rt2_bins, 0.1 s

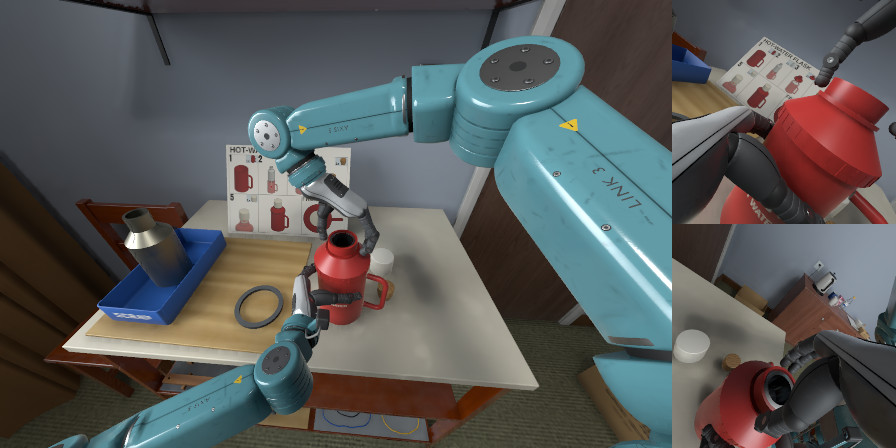R 479 -155 222, 0 1 -100, -66 -75 0, 71, tips 15 4 124, 21 90 126, 4 90 125. L 483 -140 110, 37 -89 -27, -93 -38 -1, 96, tips 16 19 120, 22 -97 127, 5 -97 126. Base. Head -20 37. Camera 175 -29 512, 75 -27 -61, -34 -94 0

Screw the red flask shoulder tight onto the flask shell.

0 129 128 128 128 127 169 67 128 128 128 128 128 128 128 128 128 128 128 128 128 128 128 27 128 128 128 128 128 128 128 128 128 128 128 128 128 128
